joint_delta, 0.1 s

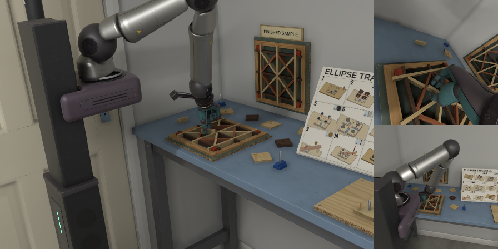R joints 50 69 30 118 -51 -16 -33, 435 -11 920, 5 4 -100, 73 68 6, 16, tips 15 31 124, 24 62 126, 6 62 125, -10 40 62, -21 39 58. Torso joints 888. Base. Camera -475 -1225 1508, 53 78 -35, 81 -59 -8

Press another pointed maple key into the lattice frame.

R502497503501500503502501i500500500m500500500r500500502l500500501
